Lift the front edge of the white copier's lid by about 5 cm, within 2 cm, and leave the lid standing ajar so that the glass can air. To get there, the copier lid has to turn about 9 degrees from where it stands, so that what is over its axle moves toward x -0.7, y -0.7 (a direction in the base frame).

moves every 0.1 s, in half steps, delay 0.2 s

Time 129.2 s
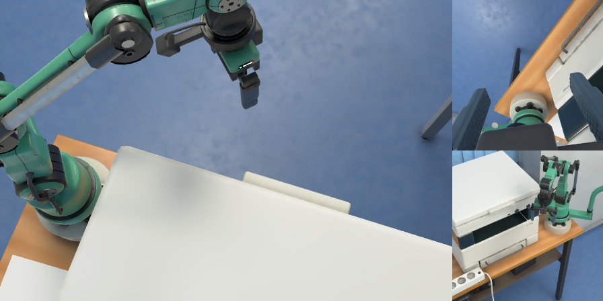C572 R491656324500600500544500410076

hold
R505498493491502499500
R513494482477506494500
R517492473468508493500
R519492469465508491500
R519492469465508491500
R519490469464508492500
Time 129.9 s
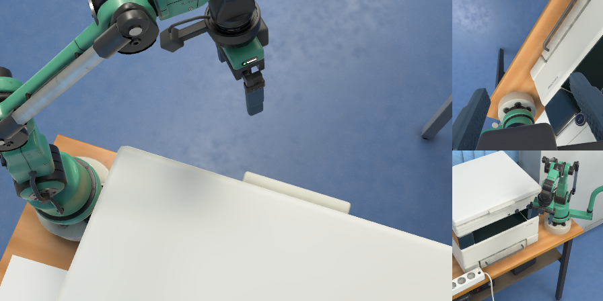C572 R494655319504598480539480410076

R518490471464508492500
R518490471464510492500
R519490472467510492500
R519488472467508492500
R518488471464508492500
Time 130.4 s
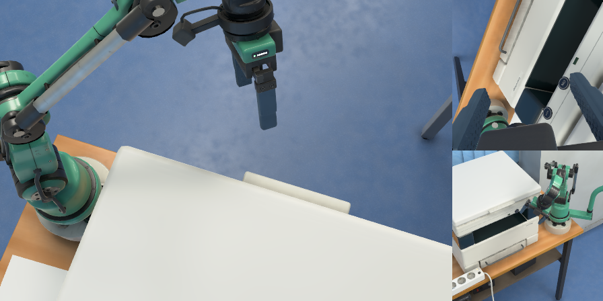C572 R499652311508586450530450419076

R517488473464508492500
R517488473467508492500
R517488473467508492500
R517488473464508492500
R517488473464508492500
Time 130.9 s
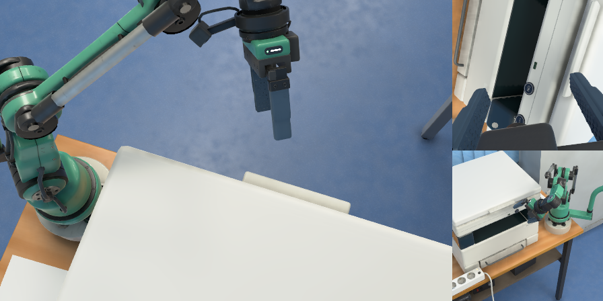C572 R503649303508566425520425437076

R515486474467508492500
R515486474467508492500
R517486475464510492500
R517486475464510492500
R513488482475506495500
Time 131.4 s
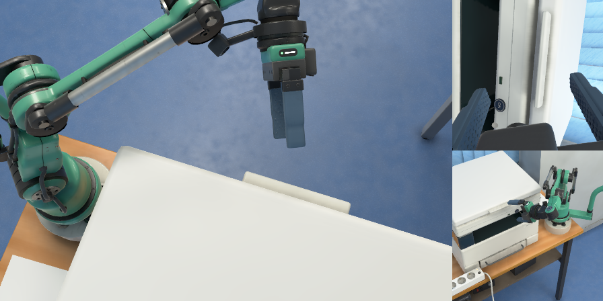C572 R507645296505538408510408463076

R506494492489502498500
hold
hold
R502508477486498495468
R502516455470498491500
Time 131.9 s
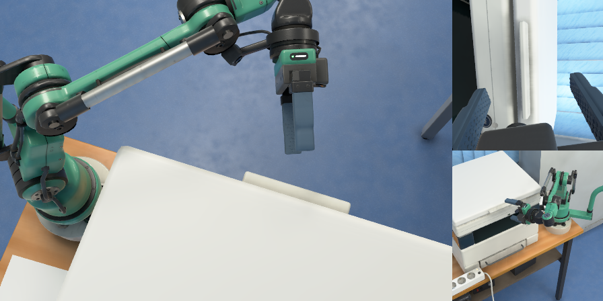C572 R509644294503527404507404473076

R501516452464498489500
R501510464467498492500
R500508476479500495500
R500506486492500497460
R500504493498500499460
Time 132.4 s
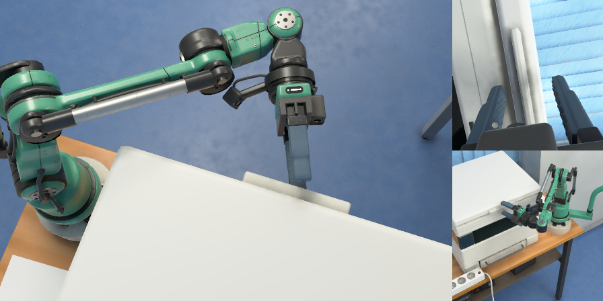C572 R509647284506500400500400500044

R499502497500500500477
hold
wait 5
R499488497504500498500
R499474497508500498500
R499458494512500496500
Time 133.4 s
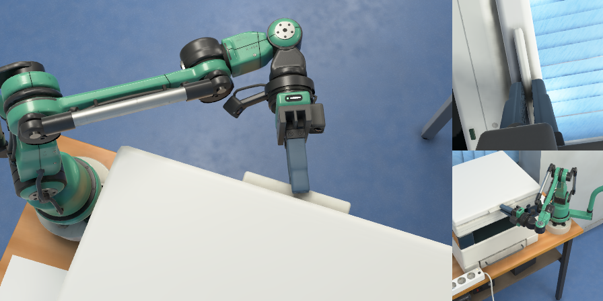C572 R509647283506500400500400500008

R499448494515500496500
R497448493513500495500
R498456492512500496500
R499470494
hold
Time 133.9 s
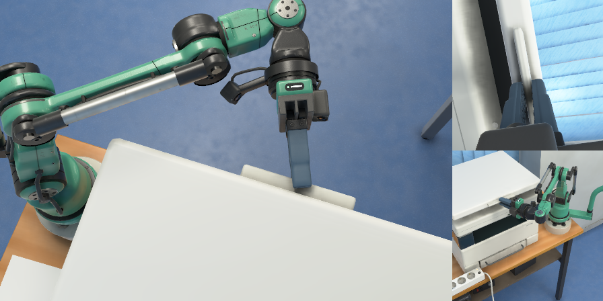C572 R509637282506513401496401487008

hold
hold
R499500497500500500522
hold
hold
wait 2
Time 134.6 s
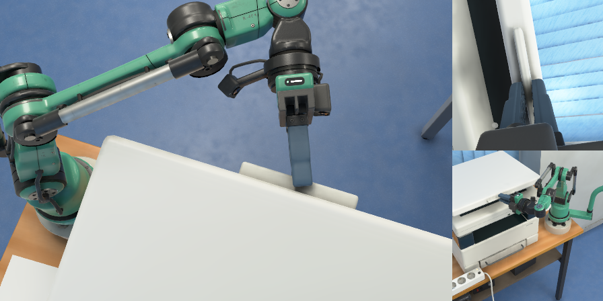C572 R509634282506515401495401485008

hold
R498500513500496500540
R491500535500492500540
R483500559500488500525
R478500577500484500500
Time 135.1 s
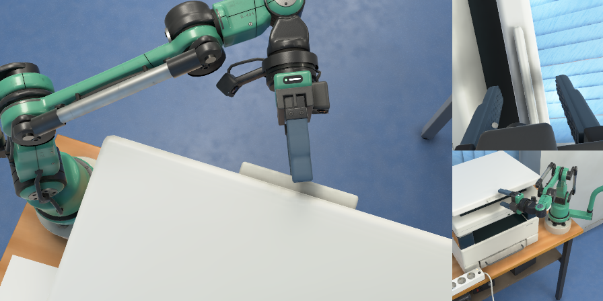C572 R508634285508515401495401485070

R478500575500486500500
R482500561500488500500
R490500539500492500500
R495500518
hold
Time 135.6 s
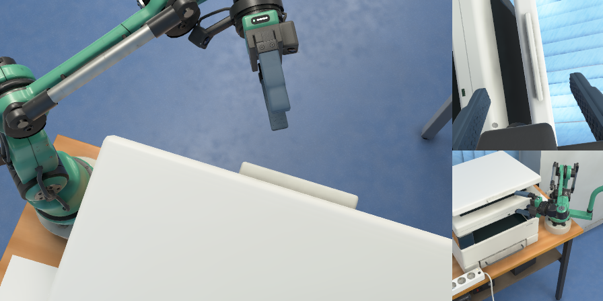C572 R503634301520514403497401485076

hold
hold
hold
hold
hold
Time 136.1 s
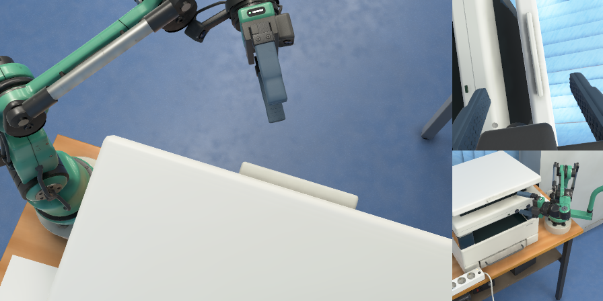C572 R503634302520514403497401485076

hold
hold
hold
hold
hold
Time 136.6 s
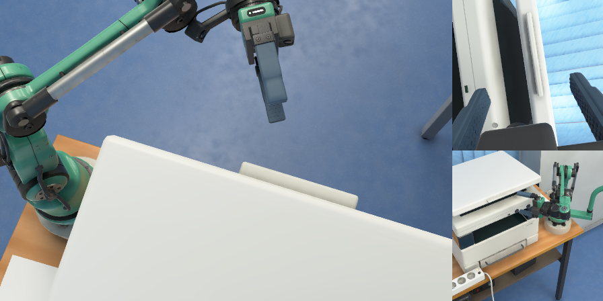C572 R503634302520514403497401485076

done
